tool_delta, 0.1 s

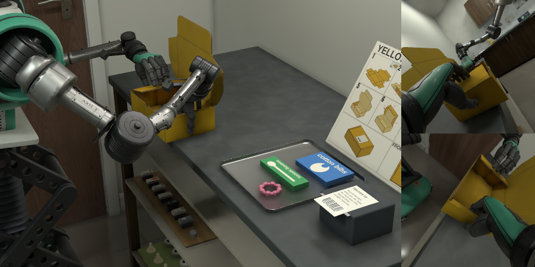R -63 836 1681, 5 99 -9, -46 10 88, 4, tips 14 37 123, 21 55 124, 5 56 122, -12 56 120, -27 56 108. L -173 786 1875, 31 74 -59, -34 67 66, 64, tips 15 -8 125, 21 -86 126, 4 -87 125, -13 -86 121, -27 -89 109. Base. Camera 1679, -2 45 89, 100 3 0

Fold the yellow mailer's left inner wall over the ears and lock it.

R500500507500501500496t503530486i500490496m500492496r500496498l500500500 L499503510486499500499t500500500i500500499m499500501r500500500l500500500 B500500500
